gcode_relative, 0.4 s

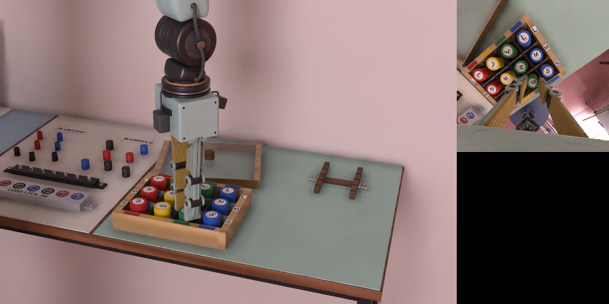R 457 357 66, 0 0 -100, 57 -82 0, 33. Base. Camera 677 -787 740, -11 89 -43, 99 13 2

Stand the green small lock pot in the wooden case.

G91 G1 X0.3 Y0.3 Z-0.2 A0.0 B0.0 C0.0 S47.8
